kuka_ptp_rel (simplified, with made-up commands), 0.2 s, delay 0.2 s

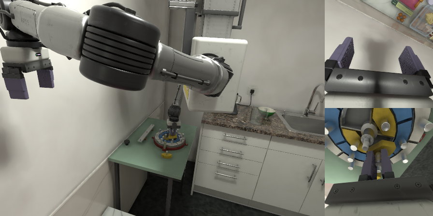R joints -12 74 -65 119 17 -46 -25, 105 -388 913, 0 0 -100, -99 -11 0, 13. L joints 114 57 -101 95 104 -98 38, 525 358 1427, 0 0 -100, 0 100 0, 94. Torso joints 603. Base. Camera 183 814 1572, 1 -93 -36, -100 -3 6

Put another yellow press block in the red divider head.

R: PTP_REL {A1 0.45, A2 -1.64, A3 -0.37, A4 -2.37, A5 0.04, A6 0.64, A7 -1.56}
R: GRIP(0.0)
